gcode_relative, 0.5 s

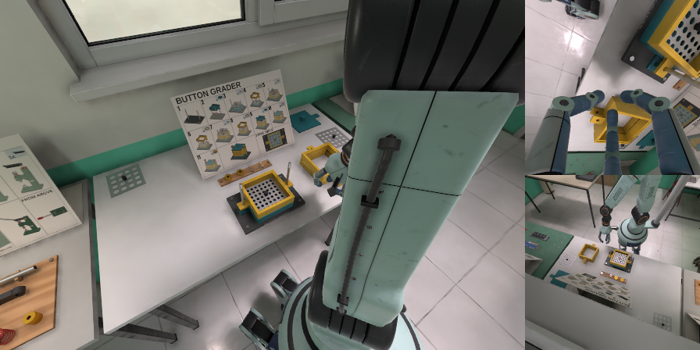R 128 -293 102, 25 -9 -97, 90 -36 26, 27, tips 0 -22 147, 19 11 146, -18 10 146. Base. Camera 26 149 631, 41 -50 -77, -77 -63 0

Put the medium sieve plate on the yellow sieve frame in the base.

G91 G1 X13.1 Y-34.5 Z1.4 A0.8 B1.8 C3.3 S27.7
M100 (base) 0.3 -0.1 0.0
